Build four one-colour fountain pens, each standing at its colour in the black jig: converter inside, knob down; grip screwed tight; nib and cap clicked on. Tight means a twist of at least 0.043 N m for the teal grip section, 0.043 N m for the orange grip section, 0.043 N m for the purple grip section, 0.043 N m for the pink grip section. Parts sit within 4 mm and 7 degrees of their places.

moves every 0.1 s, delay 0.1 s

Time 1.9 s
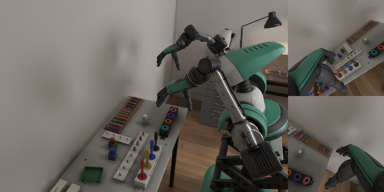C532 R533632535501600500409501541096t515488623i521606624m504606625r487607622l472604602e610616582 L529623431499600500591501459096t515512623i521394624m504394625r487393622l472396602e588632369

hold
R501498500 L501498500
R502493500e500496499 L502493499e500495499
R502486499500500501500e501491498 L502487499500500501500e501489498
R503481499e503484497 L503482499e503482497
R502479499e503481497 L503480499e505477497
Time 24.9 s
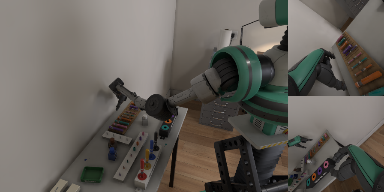C532 R569684540429529436448540576025t515527624i524567625m506568625r490540567l479539560e679648496 L465690528477597509463500407058t515503625i515403626m506457574r490460567l478461560e515632438

L497508448495500486500t500491491i500510491
L497510450495500486500t501489484i501511484
L498509462496500489500t501490493i500506497r500500499l501500499
L499507476497500493500t500490499i501509498m500500497r500500497l501500498
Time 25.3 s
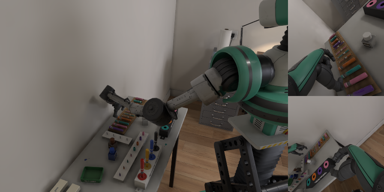C532 R569683540429529436448540576025t515527624i524567625m506568625r490540567l479539560e679648496 L463693508495600503463501407035t516488613i516420614m506457574r490460567l478461560e513631429

L500504488498500496500t500499495i500501494m499500500r500500499l501500500
Lt499497497i500504496m500500499l500500499
L500500500t500492496i501507498m500500498r500499498l500500498
Lt500503498i500498497m500500501r500500501l500500501
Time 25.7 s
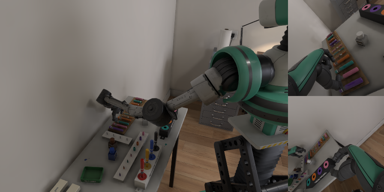C532 R569684540429529436448540576025t515527624i524567625m506568625r490540567l479539560e679648496 L463695503500600500463500407027t516482610i516424611m506457573r490460565l479461559e512631428

Lt500501500i500500498m500500501r500500501l500500501
L502500500t501495497i501505494m500500499r500500499l500500499
L510502498t500503499i500497499m500500501r500500501l500500501
L519506496
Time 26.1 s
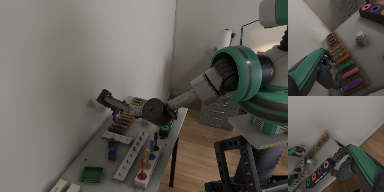C532 R569684540429529436448540576025t515527624i524567625m506568625r490540567l479539560e679648496 L464695503500600500463500407021t516478608i517429607m506457572r490460564l479461558e512631428

L531510494501501499500
L537513493502501499500e512510469
L532516493e511509475
L522518495501500499500e509508486
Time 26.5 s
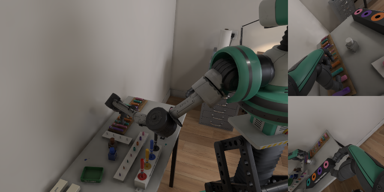C532 R569683540429529436448540576025t515527624i524567625m506568625r490540567l479539560e679648496 L476700500500600502462502408031t516485608i516422608m506457574r490460566l479461560e516635418

L510517498501500499500
L502513501
L493507503
L488504504
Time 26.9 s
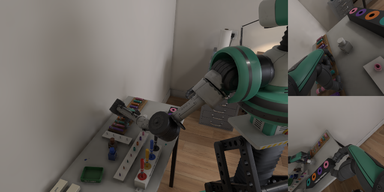C532 R569683540429529436448540576025t515527624i524567625m506568625r490540567l479539560e679649496 L480706500501600503462503408031t516485608i516422608m506457574r490460566l479461560e518637415

L485501505
L484500506
L485500506
L487500505
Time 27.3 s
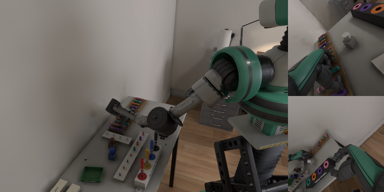C532 R569683540429529436448540576025t515527624i524567625m506568625r490540567l479539560e679649496 L474706502502600503462503408031t516485608i516422608m506457574r490460566l479461560e517637422

L491500503
L495499502
L499496500
L502491499
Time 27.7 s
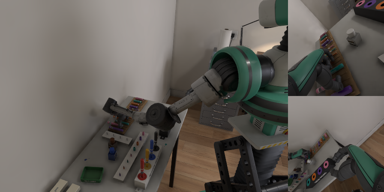C532 R569684540429529436448540576025t515527624i524567625m506568625r490540567l479539560e679649496 L471706504502600503462503408031t516485608i516422608m506457574r490460566l479461560e516636427

L501486500500500501500
L498484502501500502500
L488485508502500506500
L478489515503500511500
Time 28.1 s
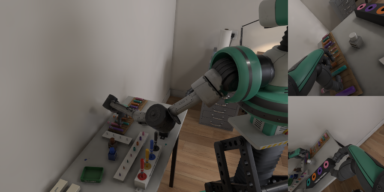C532 R569683540429529436448540576025t515527624i524567625m506568625r490540567l479539560e679649496 L470701504499600503462503408031t516485608i516422608m506457574r490460566l479461560e515635424

L471493521504500516500
L469496522505500517500
L474498518504500515500
L482499513503500511500
